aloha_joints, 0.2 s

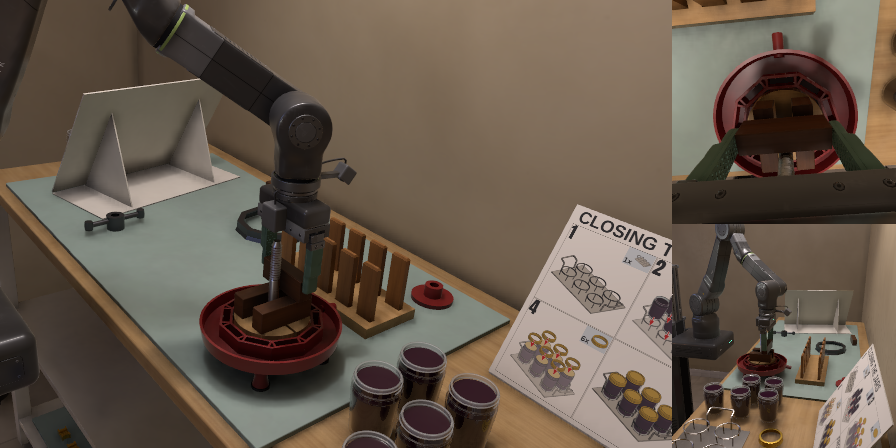R joints 27 38 84 0 58 -27, 483 -289 151, 0 0 -100, 0 -100 0, 91. Torso joints 520. Base. Camera -44 -929 600, 63 66 -40, 75 -66 10
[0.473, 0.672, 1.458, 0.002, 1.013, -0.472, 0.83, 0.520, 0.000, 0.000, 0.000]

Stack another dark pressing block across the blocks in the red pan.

[0.473, 0.677, 1.462, 0.002, 1.004, -0.472, 0.95, 0.520, 0.000, 0.000, 0.000]
